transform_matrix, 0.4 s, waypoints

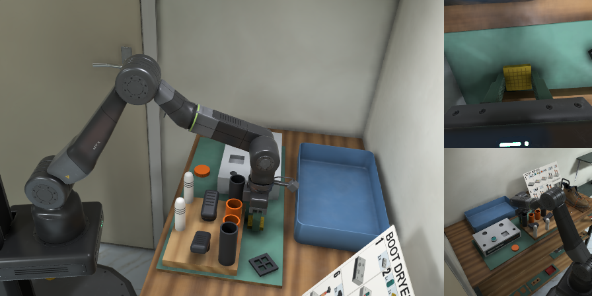R 641 -146 828, 0 0 -100, -24 -97 0, 45. Base. Camera 394 -1035 1673, 13 82 -55, 99 -12 5
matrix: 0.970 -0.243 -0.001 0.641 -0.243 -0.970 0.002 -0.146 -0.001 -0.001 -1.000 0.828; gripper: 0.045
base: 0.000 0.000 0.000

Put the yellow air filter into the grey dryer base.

matrix: 0.970 -0.243 -0.001 0.641 -0.243 -0.970 0.002 -0.135 -0.001 -0.001 -1.000 0.947; gripper: 0.036
